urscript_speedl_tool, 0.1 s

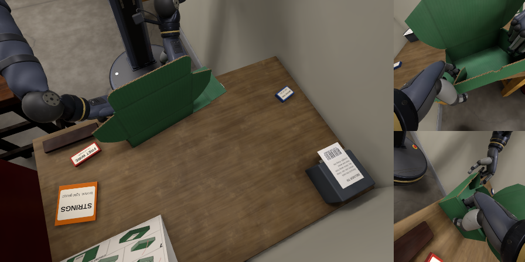R -218 596 284, 18 97 -15, 65 0 76, 5, tips 16 34 125, 23 56 125, 6 52 124, -10 43 54, -22 42 51. L -74 589 442, -29 93 -22, -60 0 80, 44, tips 15 -18 124, 24 -77 125, 6 -76 125, -10 -40 65, -21 -39 58. Base. Camera 631, 4 92 39, 100 -5 0

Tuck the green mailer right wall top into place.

speedl(in_tool([0.000, 0.000, 0.000, 0.00, 0.00, 0.00]), a=5) # right
rq_move(255) # right
set_thumb([0.000, 0.000, 0.000]) # right
set_index([0.000, 0.000, 0.000]) # right
set_middle([0.000, 0.000, 0.000]) # right
set_ring([0.000, 0.000, 0.000]) # right
set_little([0.000, 0.000, 0.000]) # right
speedl(in_tool([0.026, 0.000, 0.010, 0.00, 0.00, 0.00]), a=5) # left
rq_move(133) # left
set_thumb([0.000, -0.044, -0.001]) # left
set_index([0.000, -0.015, 0.000]) # left
set_middle([0.000, 0.000, 0.000]) # left
set_ring([0.000, 0.000, 0.000]) # left
set_little([0.000, 0.000, 0.000]) # left
set_base([0.000, 0.000, 0.00])
